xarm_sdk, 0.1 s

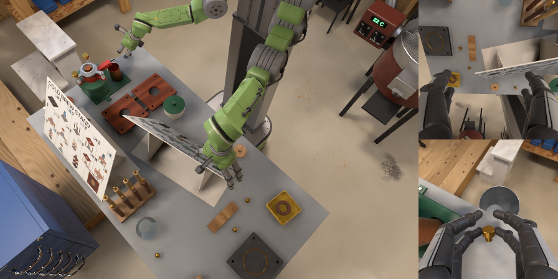R 332 -461 50, 26 -48 -84, -88 -48 0, 17, tips 19 -17 146, 18 17 146, -18 19 147, -18 -18 147. L 503 332 313, 0 0 -100, 0 -100 0, 126, tips 18 74 147, 18 -74 147, -18 -74 147, -18 74 147. Base. Camera 764 528 1188, -32 -29 -90, -71 70 3
right.set_servo_cartesian([331.7, -461.1, 50.5, 179.9, -33.2, -61.1])
right.set_gripper_position(117)
right.move_thumb(18.5, -16.8, 146.3)
right.move_index(18.4, 16.6, 146.4)
right.move_middle(-18.4, 18.7, 147.0)
right.move_ring(-18.4, -18.3, 147.0)
left.set_servo_cartesian([502.6, 331.5, 313.2, -179.9, 0.2, 0.0])
left.set_gripper_position(850)
left.move_thumb(18.4, 74.0, 146.6)
left.move_index(18.4, -74.1, 146.5)
left.move_middle(-18.4, -74.1, 146.5)
left.move_ring(-18.4, 74.1, 146.5)
base.move(0.0, 0.0, 0.0)

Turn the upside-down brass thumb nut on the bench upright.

right.set_servo_cartesian([329.7, -458.7, 51.0, 180.0, -43.4, -60.8])
right.set_gripper_position(120)
right.move_thumb(18.1, -17.0, 146.5)
right.move_index(18.4, 16.9, 146.5)
right.move_middle(-18.4, 11.2, 145.0)
right.move_ring(-18.4, -11.3, 145.0)
left.set_servo_cartesian([502.5, 331.7, 313.3, -179.9, 0.1, 0.0])
base.move(0.0, -0.1, 0.0)
